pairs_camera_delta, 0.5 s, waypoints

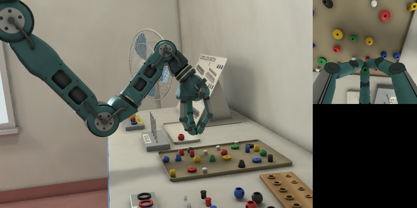R 116 75 1118, 10 98 18, -95 4 31, 9, tips 0 -12 152, 11 6 152, -12 7 152. Base. Camera 1163, -9 -98 -18

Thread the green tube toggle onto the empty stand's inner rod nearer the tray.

position x=-64 y=-42 z=+91 rotation rx=-1.2 ry=-12.9 rz=-2.0 grip=-9 thumb thumb_x=+0 thumb_y=+8 thumb_z=-4 index index_x=-10 index_y=-5 index_z=-6 middle middle_x=+10 middle_y=-6 middle_z=-6 | base forward=+0 left=+0 turn_left=+0.0
